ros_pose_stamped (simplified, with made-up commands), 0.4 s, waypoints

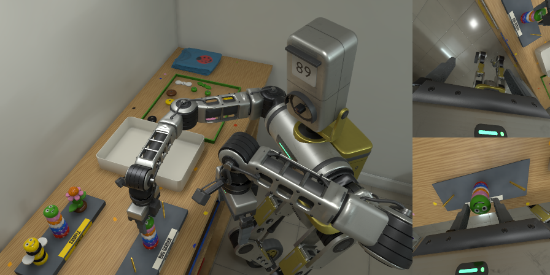R 534 -30 152, 0 0 -100, -63 -77 0, 53. L 358 186 400, 0 0 -100, 0 -100 0, 110. Base. Camera 563 589 1069, -24 -69 -69, -95 33 1
right_pose: {position: {x: 0.5340, y: -0.0304, z: 0.1521}, orientation: {x: 0.942, y: -0.337, z: 0.001, w: 0.001}}
right_gripper: {position: 0.0532}
left_pose: {position: {x: 0.3579, y: 0.1863, z: 0.3998}, orientation: {x: 1.000, y: 0.000, z: 0.000, w: 0.000}}
left_gripper: {position: 0.1100}
base: {forward: 0.0000, left: 0.0000, turn_left: 0.000}

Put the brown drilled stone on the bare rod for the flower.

right_pose: {position: {x: 0.5279, y: -0.0495, z: 0.1839}, orientation: {x: 0.939, y: -0.343, z: 0.006, w: 0.001}}
right_gripper: {position: 0.0602}
base: {forward: 0.0001, left: -0.0001, turn_left: 0.000}
